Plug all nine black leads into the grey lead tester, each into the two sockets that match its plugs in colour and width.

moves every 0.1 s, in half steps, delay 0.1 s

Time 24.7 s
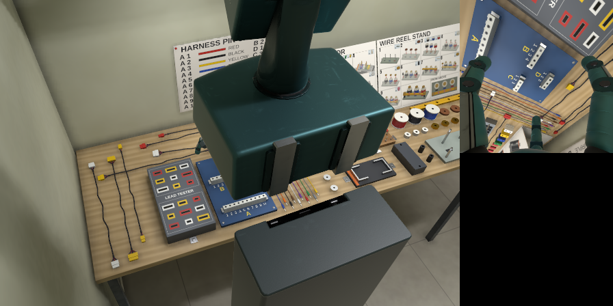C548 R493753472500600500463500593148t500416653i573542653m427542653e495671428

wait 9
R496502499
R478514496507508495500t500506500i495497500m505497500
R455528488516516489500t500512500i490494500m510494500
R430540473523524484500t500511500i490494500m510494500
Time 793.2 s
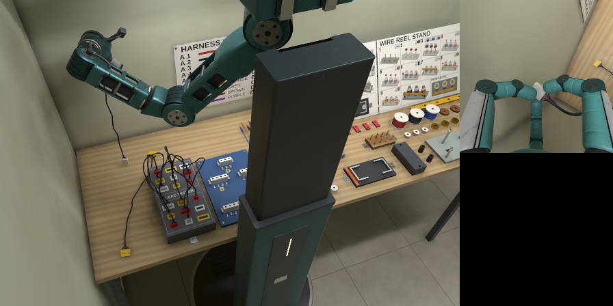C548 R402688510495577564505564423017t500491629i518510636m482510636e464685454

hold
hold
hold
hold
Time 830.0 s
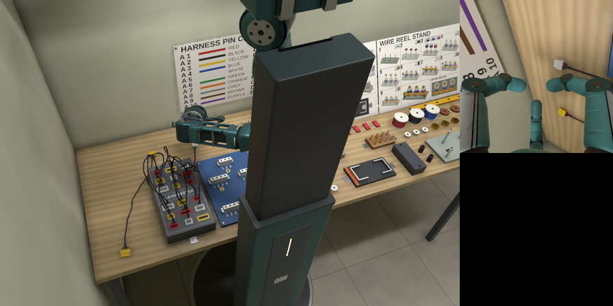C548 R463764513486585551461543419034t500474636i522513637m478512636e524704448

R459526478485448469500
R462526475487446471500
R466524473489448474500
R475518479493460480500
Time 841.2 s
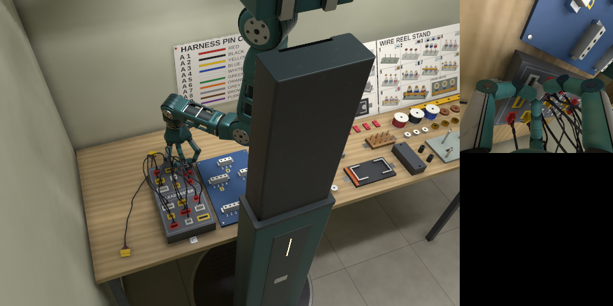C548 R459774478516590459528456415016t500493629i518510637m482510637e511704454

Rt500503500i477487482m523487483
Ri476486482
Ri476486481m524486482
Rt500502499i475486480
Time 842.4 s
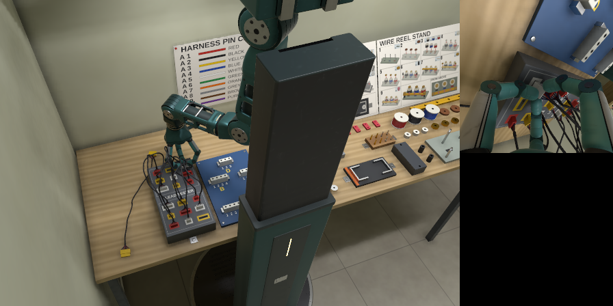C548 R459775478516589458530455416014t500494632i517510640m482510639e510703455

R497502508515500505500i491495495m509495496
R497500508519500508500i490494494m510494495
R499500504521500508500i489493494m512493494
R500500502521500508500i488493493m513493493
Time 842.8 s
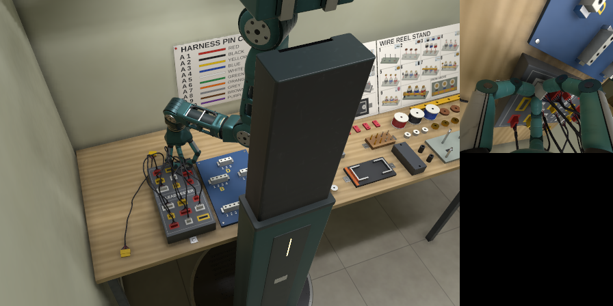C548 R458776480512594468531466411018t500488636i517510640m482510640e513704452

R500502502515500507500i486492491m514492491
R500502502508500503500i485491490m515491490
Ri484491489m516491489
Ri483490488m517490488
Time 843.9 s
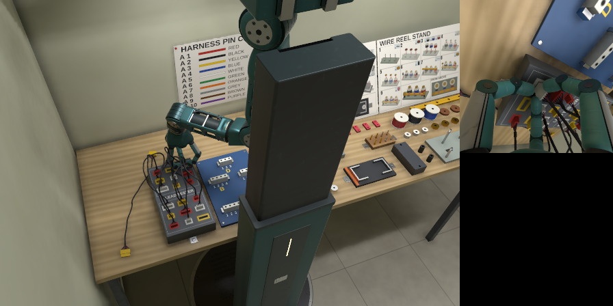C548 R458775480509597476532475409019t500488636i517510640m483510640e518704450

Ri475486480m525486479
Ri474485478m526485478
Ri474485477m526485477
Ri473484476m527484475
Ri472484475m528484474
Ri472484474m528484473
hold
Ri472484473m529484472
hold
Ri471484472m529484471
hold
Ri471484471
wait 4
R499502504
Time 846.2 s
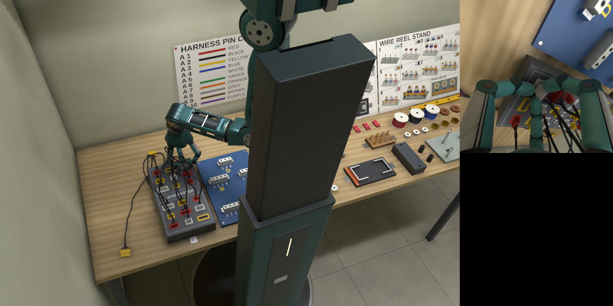C548 R458776480509597477532476408019t500488636i517510640m483510640e517704450

R497504508506500501500
R497504508
hold
hold
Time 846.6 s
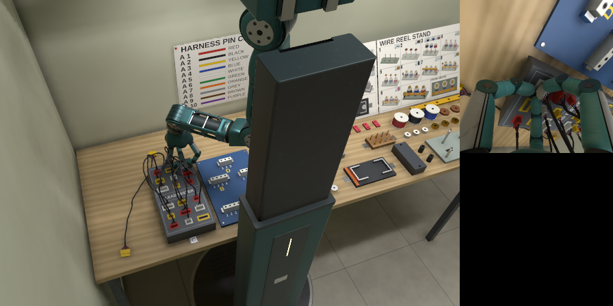C548 R458775481508598480532479408019t500488636i517510640m482510640e518704450

hold
R497504508
R496504509
hold
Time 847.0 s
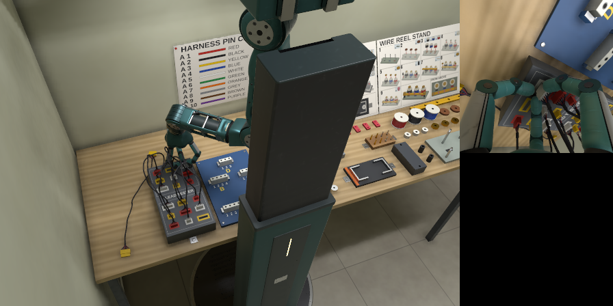C548 R458775481508598480532479408019t500488636i517510640m483510640e518704450

hold
hold
R500504502504500503500
R502506500505502505500
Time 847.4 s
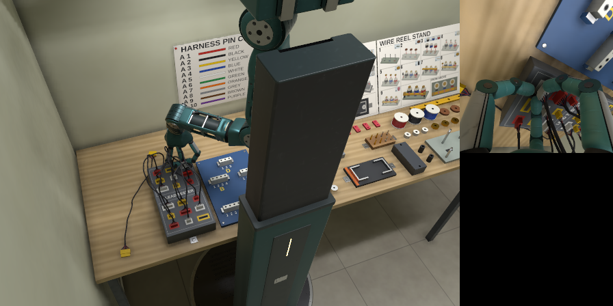C548 R458776482508598480532479408019t500488636i517510640m483510640e518704450

R502508500
R502512500502500502500
R502512500
R502514500
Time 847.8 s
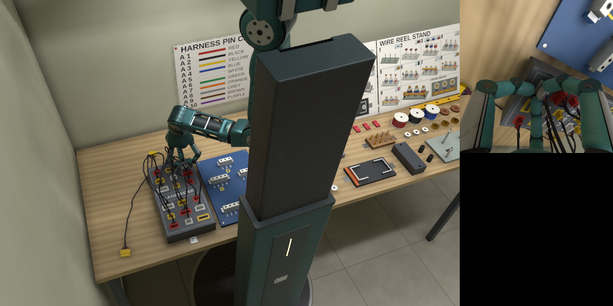C548 R458776482505598482532481407019t500488636i518510639m482510640e519704449

R500516500
R500518500
R502514500
R502514500
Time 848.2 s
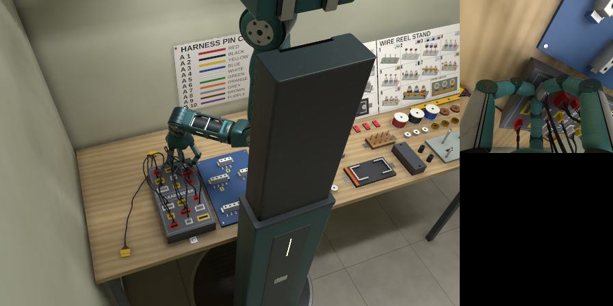C548 R458777481505598482532481407019t500488636i518510639m482510639e519704449

R502516500
R502518500
hold
hold
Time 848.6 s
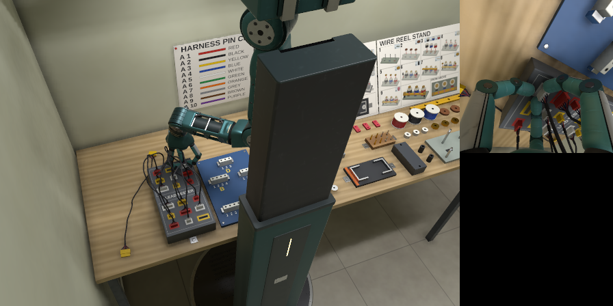C548 R458778481505598482532482407019t500488636i518510638m482510639e519704449

R502516500502500498500t500494501i475486474m525486474
R502516500506500499500t500486502i480488477m520488477
R502514500510500502500t500481501i483490479m517490479
R502510500509500504500t500480503i484491481m516491481
R502508500509500504500t500482504i485491483m515491483
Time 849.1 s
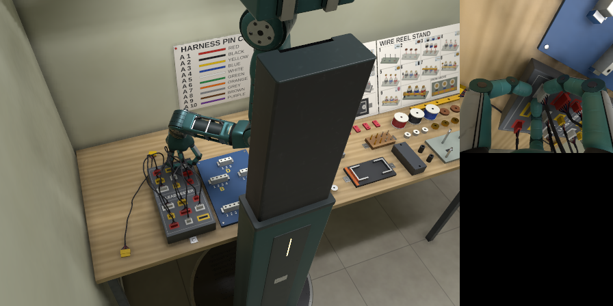C548 R458778481504599486533485407024t500481632i518510635m482511635e520704449

R502506502509500504500t500487505i486492485m514492485
R500504502t500497504i487492487m514492487
Rt500507501i487493490m514492489
R500500502t500509499i488493491m513492490
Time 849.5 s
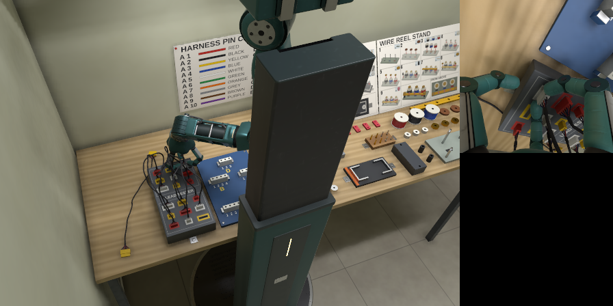C548 R458779481502600492533492406036t500464637i518511631m481511632e523704448

Ri488493493m512493492
Ri489494494m512493493
Ri490494495m511494494
Rt500502500i491495496m510494495
Rm510494495
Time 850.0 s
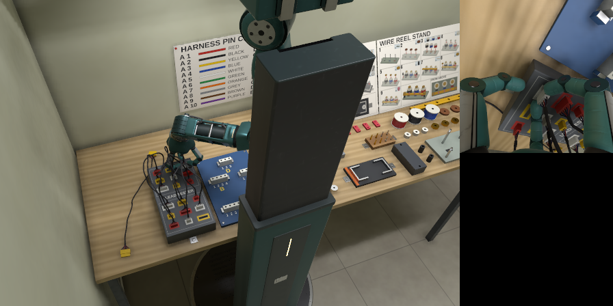C548 R458779481502600492533492406031t500472637i518511632m481511632e523704448

Ri492496497m509495496
Rt500502499i493496498m508495497
Ri494497499m507496498
Ri495497499
Ri496498499m505497498
Rt500501499i497498499m504497499
Ri498499500m503498499
Ri499499500
Ri500500501m501499500
Ri501500501m501500500
Ri502501502m500500501
Ri503502502m499501501
Rm498501502
Rt500499500i504503503m497502502
Ri505503503m496502502
Ri506503503m495503502
Ri506503504m495503503
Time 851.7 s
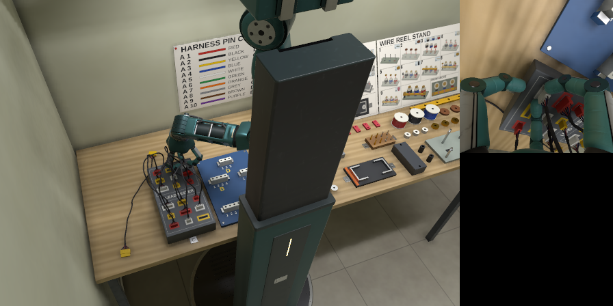C548 R458779482502600492533492406031t500473636i520511635m481511635e523704448

Ri506503504m495503503
Ri506503504m495503503
Ri506504504
hold
Ri506504505m496503503
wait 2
R504478499489500494500i507504504
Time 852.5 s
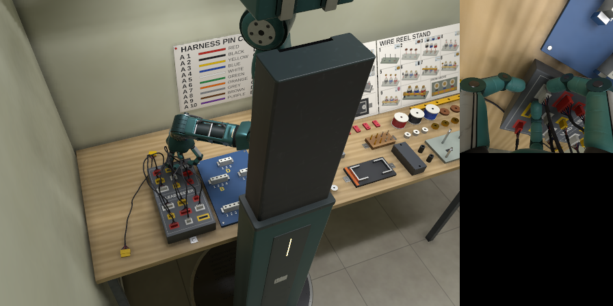C548 R457778482502600492533492406037t500473636i522513636m477513636e523704448

R502454502479500492500
R490456521485500495500i500500499m501500500
R487476540i496498497m502499498
R477482557i495497497m503498498
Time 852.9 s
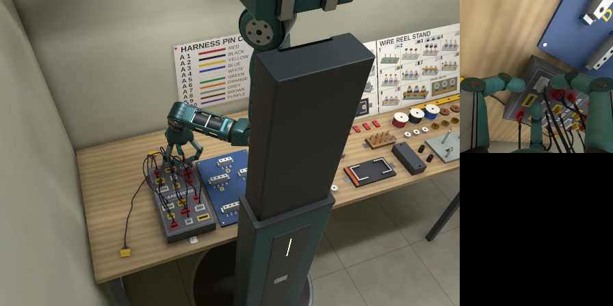C548 R457771483505598483532482407043t500473636i528516639m474515638e519704449

R470482564
R456482561
R450484552
R464488530
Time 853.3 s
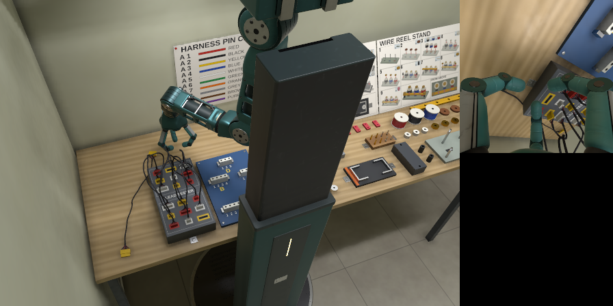C548 R451768496506598482532481407038t500473636i523514636m477513637e509703455

hold
R500498500
hold
hold
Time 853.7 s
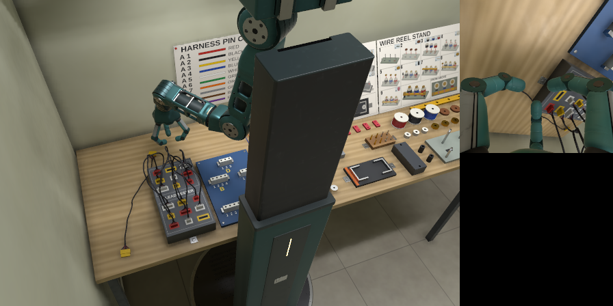C548 R446766500506598482532481407037t500473636i523513636m477513637e504702458

hold
R489478496507506507500
R477452492512512514500
R471428482517518519500
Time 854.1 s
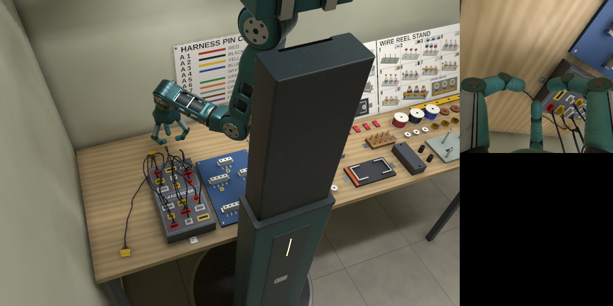C548 R445764500503599484531484406037t500473636i523513636m477513637e505703458

R468414474518522524500
R469414460516524521500
R472422444513524517500
R479438427510522512500
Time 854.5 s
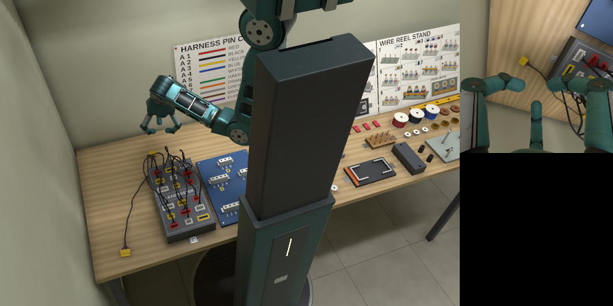C548 R438747495486599498517501402037t500473636i523513636m477513637e509703454

R490454413506520509500
R502472403501516504500
R512488403500512502500
R514496423500508500500
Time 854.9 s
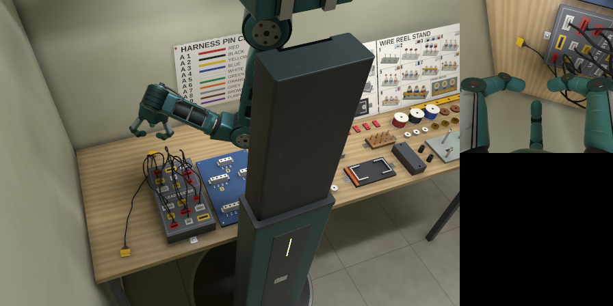C548 R435736477479597507502507400037t500473636i523513636m477513637e510704451

R511500449498506500500
R507502475
hold
hold
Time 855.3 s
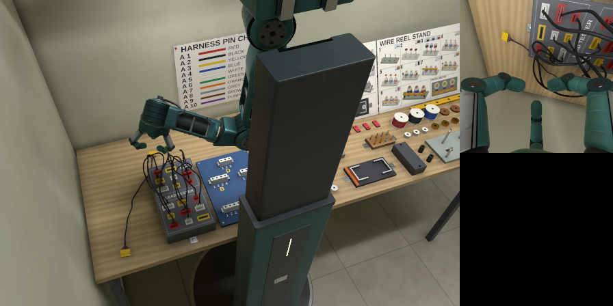C548 R438735465478597508497508400037t500473636i523513636m477513637e511704450

hold
R500508498501502496500t500497500i503502500m497502500
R501518496t500495500i505503500m495503500
R501526496499502494500
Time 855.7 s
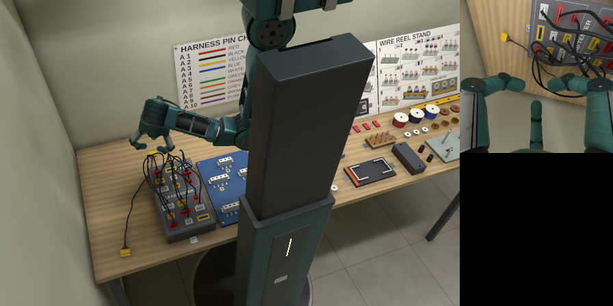C548 R438736465480598508497507400039t500472636i524514636m476514636e510704449

R503534496500500490500
R503538496500500488500
R501540496498500487500
R500540498498500487500
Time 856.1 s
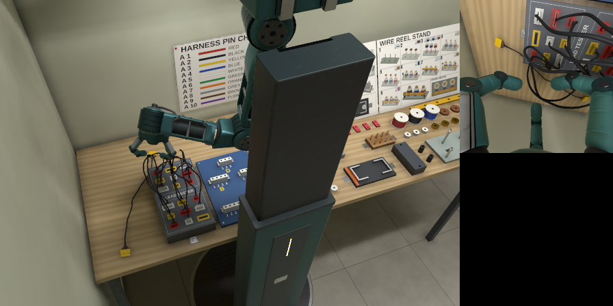C548 R438743464486599508496508400048t500468636i528516636m472516637e509703449

R503540496500500488500
R503540494500500488500
R503540492500500490500
R505540493499500494500
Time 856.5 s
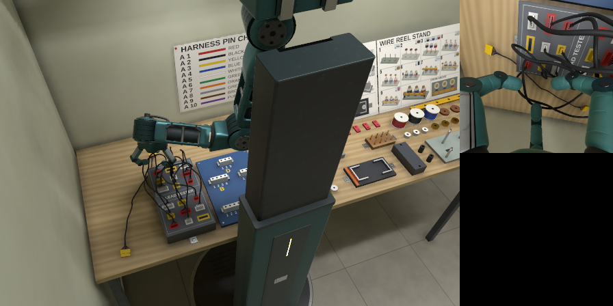C548 R439752463496600507497507400048t500468636i528516636m472516637e506703449

R505540493501500496500
R503540494502500498500
R501536496
R500530500502500500500
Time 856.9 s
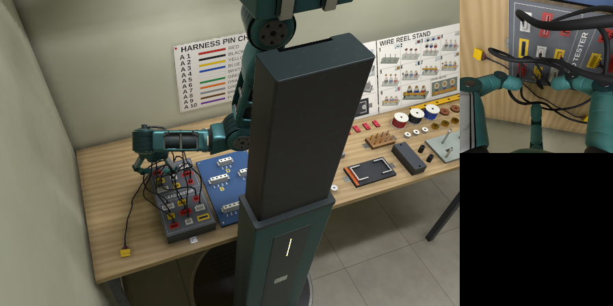C548 R440761462500600508497508400048t500468636i528516636m472516637e505703448

R500524502
R498514500
hold
hold
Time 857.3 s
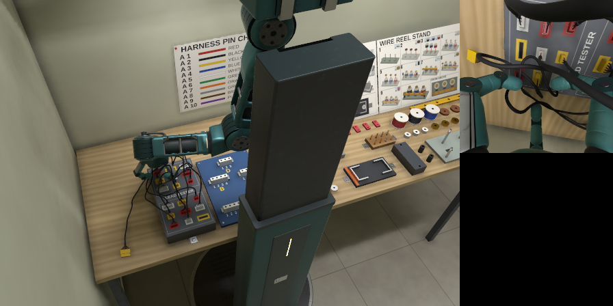C548 R440766462500600509497509400048t500468636i528516636m472516637e504703448

Ri500500501
hold
hold
R500502502504498501500t500502501i498499500m503499500
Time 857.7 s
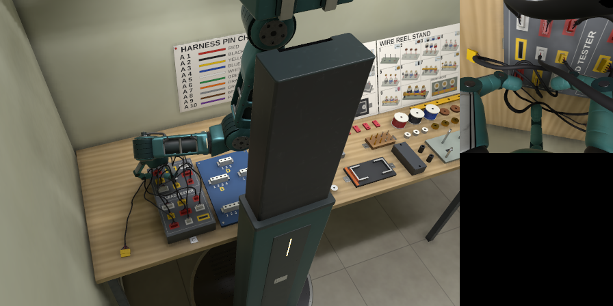C548 R440766461500600509497509400048t500468636i528516637m472516637e504703448

R500506502508496499500t500508501i493496500m507496500
R500508502t500511500i490494499m510494500
R497508504t500511500i489494500m511494500
R497508504t500510500i490494500m510494500
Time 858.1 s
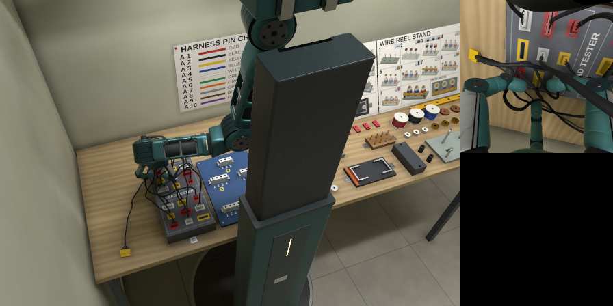C548 R439767462500599512499512401031t500477637i521512637m479512637e504703448

R500508502t500504496i491495494m508495494
R500506502t500511491i483490485m517490486
R500506502t500516488i478487480m521488481
R497506504t500513492i483490486m517490485
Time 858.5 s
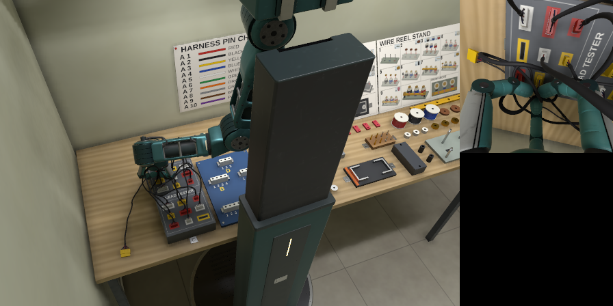C548 R439769462500599512499512401006t500488631i509505631m490506632e503703448

R497506504t500509496i484491489m516491488
R499506504t500505499i486492492m514492491
R499508504t500503501i490494495m510494495
R499512504t500501501i492496497m508496496
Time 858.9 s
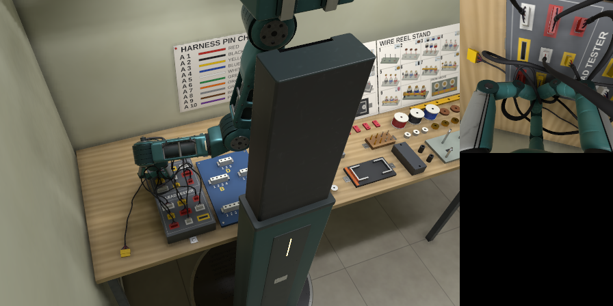C548 R439770463500599512499512401002t500492631i509505632m491505633e503703448

Rt500499502i495497499m506497498
R502512502t500498503i497498500m504498499
Rt500497503i498499501m503498500
Rt500497503i498499501m502499500
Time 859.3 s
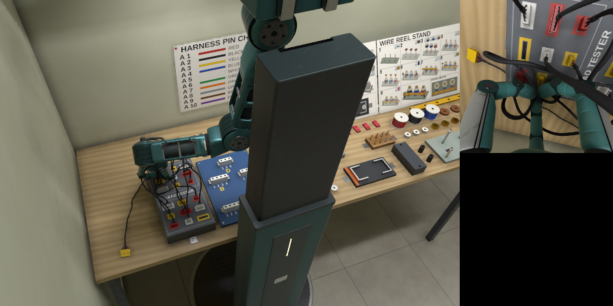C548 R438770463500599512499512401004t500491632i509505633m491505634e502702448

Ri499500502m501499500
Rt500498502
Rt500498502i500500503m501500500
R504506503t500496502i503502503m498501500
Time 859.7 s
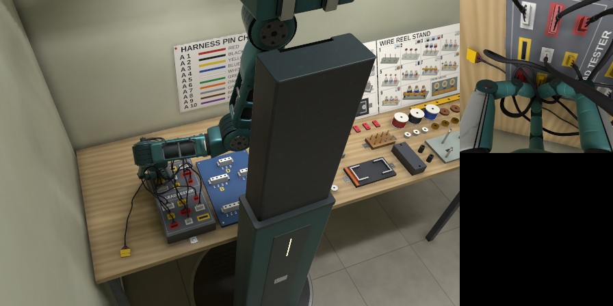C548 R438770463500599512499512401005t500489634i509505633m490506635e502703448

R504504503t500490502i509505504m493504501
Rt500486502i513508504m489507501
R502504500t500488501i512507502m489506501
R500502498t500491501i510506501m491505501
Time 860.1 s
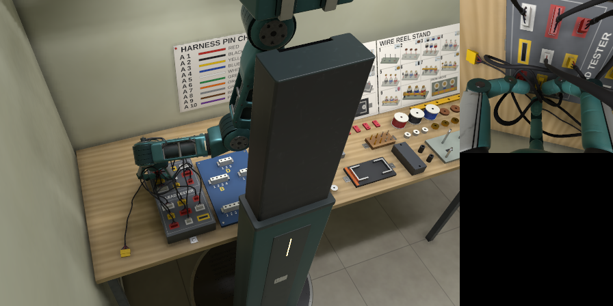C548 R439771463500599512499512401025t500478636i518510636m483510636e502703448

Rt500494500m493504500
R500504498t500496500i505503500m495503500
R500508498t500496501i495497498m505497498
R500508500t500507497i482490491m518490491
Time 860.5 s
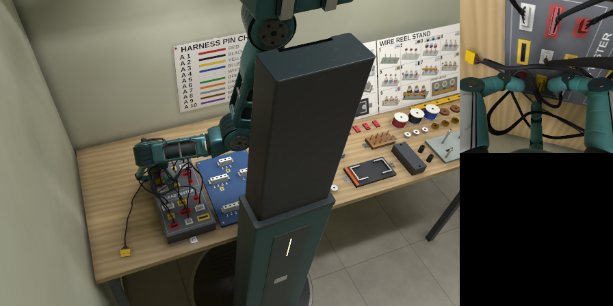C548 R439772463500599512499512401039t500472636i524514636m476514636e503703448

R500508500t500512493i479488487m522488487
Rt500509496i487493494m513493494
Rt500503500i497499502m502499502
R502502502t500498504i501501505m498501506
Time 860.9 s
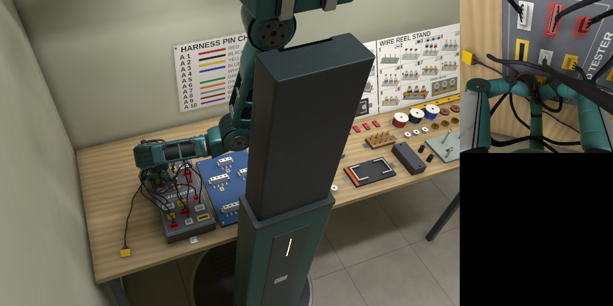C548 R439773463500599512499512401007t500482631i508505629m493504628e502703448

Rm499501505
Rt500499503i501501504m498501504
Ri500500502m500500502
Rt500500501
Rt500501501i499499501
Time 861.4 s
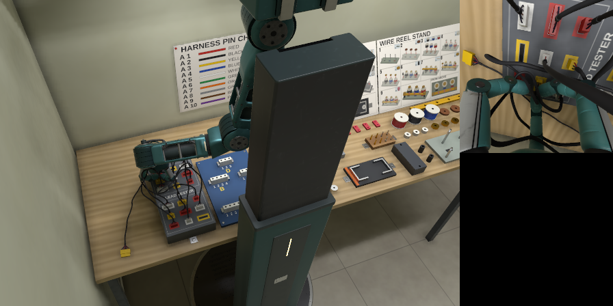C548 R439773463500599512499512401011t500481635i510506635m491505635e502703448

Rm500500501
hold
Rm501500501
hold
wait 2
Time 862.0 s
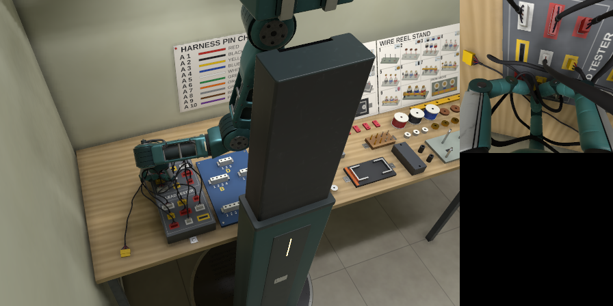C548 R439773463500599512499512401010t500482636i509505636m491505636e502703448

R500502502
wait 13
Rt500499500i501500500m499501500
Rt500495501i507504501m493504501
Rt500490501i514508501m486508501
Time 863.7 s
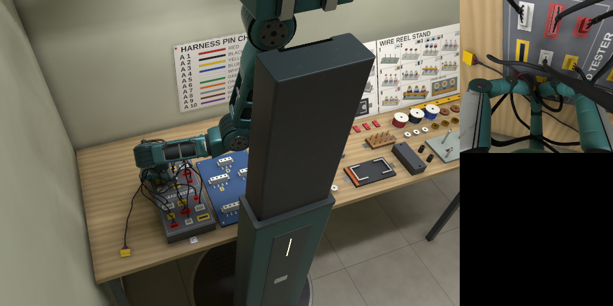C548 R439773463500599512499512401011t500481636i510506636m491505636e502703448

Rt500490500i514508500m485509500
Rt500492500i512507499m488507500
Rt500494501i509505500m491505500
Rt500495501i507504500m494504500
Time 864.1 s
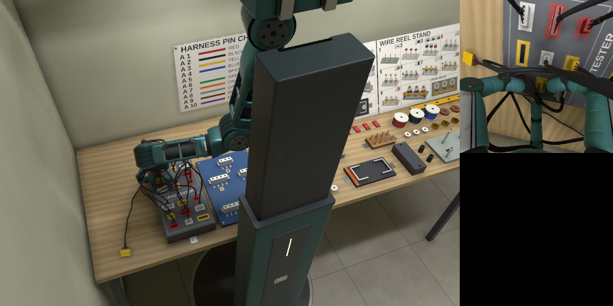C548 R439773463500599512499512401039t500472635i523514636m476514636e502703448

Rt500496502i498499499m503498499
Rt500502500i490494496m510494496
Rt500508498i484491492m516491492
Rt500511495i483490491m516491491
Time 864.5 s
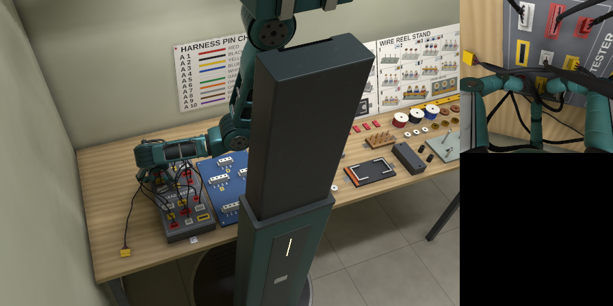C548 R439773463500599512499512401033t500471636i520511633m481511633e502703448

Rt500507497i492495498m508496498
Rt500502500i499499503m501499503
Rt500499503i502501506m497502506
R500500500i503502505m496502505
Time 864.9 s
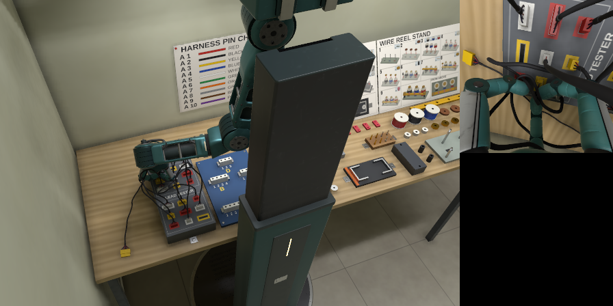C548 R439773463500599512499512401012t500479633i510506631m491505631e502703448

Rt500500502i501501503m499501503
Rt500501501i499500501
hold
Ri499500501m501500501
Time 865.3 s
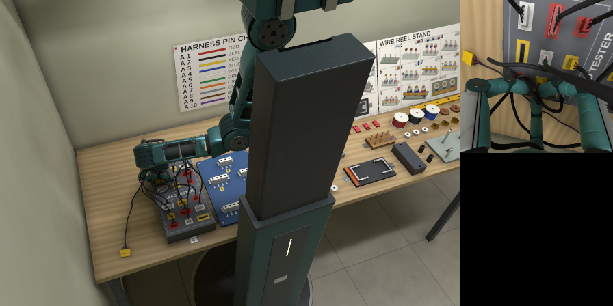C548 R439773463500599512499512401014t500480636i511506635m489507635e502703448

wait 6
R500498500t500500501i501500501m499500501
R500496498t500496502i506504502m494504502
Rt500489504i515508504m485508504
Rt500486504i518510504m482510504
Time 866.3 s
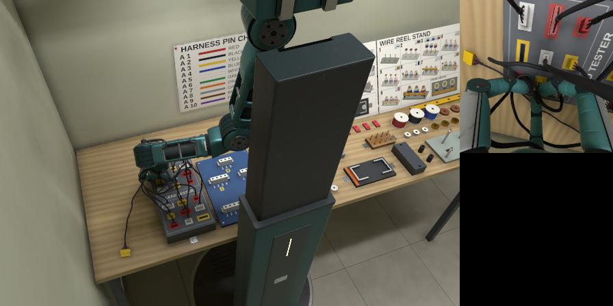C548 R439772463500599512499512401017t500479637i512507637m488507636e502703448

Rt500488503i516509503m486508503
Rt500490502i512507501m490506501
Rt500492502i509505501m493504501
Rt500494501i507504501m494503501
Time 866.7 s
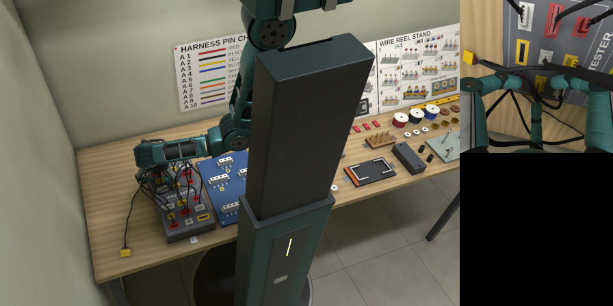C548 R439772463500599512499512401050t500467639i529517640m471517640e503703448

hold
hold
Rt500496501i503502500m497502500
Rt500497501
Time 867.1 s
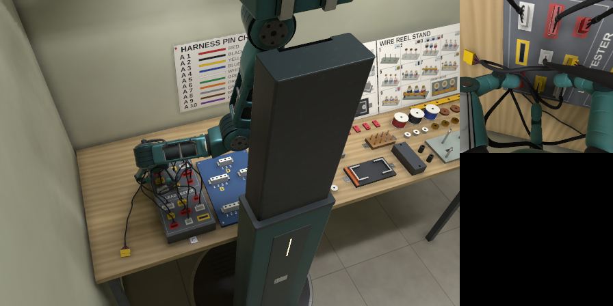C548 R439772463500599512499512401057t500464639i533519641m468518641e503703448

Ri502501500
Rt500498501m498501500
R500498498i501501500
hold
Ri501500500m499501500
hold
Rt500499501i501500500
Rt500499502m499500500
hold
Ri501500501
Rt500504497i496497497m505497497
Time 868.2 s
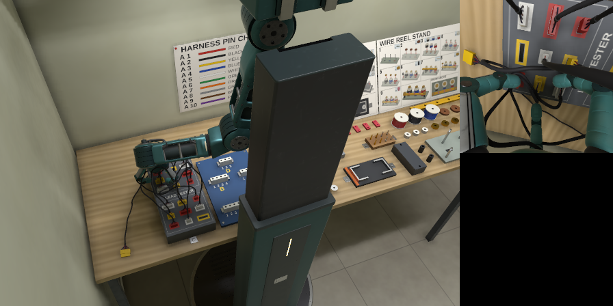C548 R439772463500599512499512401055t500465641i531518640m469518640e503703448

R500504500t500510496i491495496m510494496
R500506502t500511497i490494497m511494497
R500506502i492495499m508495499
R500504502i490494499m509495499
